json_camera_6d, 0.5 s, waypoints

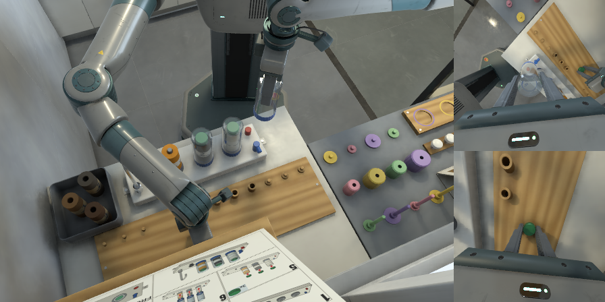R -78 221 944, -1 43 90, 37 84 -39, 33. L 101 -149 824, -1 43 90, -25 87 -42, 58. Base. Camera 964, 1 -43 -90
{"right": {"position": [-0.078, 0.221, 0.944], "rotation": [0.929, -0.329, 0.169, 0.370, 0.842, -0.393], "gripper": 0.033}, "left": {"position": [0.101, -0.149, 0.824], "rotation": [0.969, 0.228, -0.097, -0.248, 0.872, -0.422], "gripper": 0.058}, "base": [0.000, 0.000, 0.000]}

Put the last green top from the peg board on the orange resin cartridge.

{"right": {"position": [-0.091, 0.158, 0.891], "rotation": [0.929, -0.329, 0.169, 0.370, 0.842, -0.393], "gripper": 0.025}, "left": {"position": [0.101, -0.149, 0.823], "rotation": [0.969, 0.228, -0.097, -0.248, 0.872, -0.422], "gripper": 0.045}, "base": [0.000, 0.000, 0.000]}
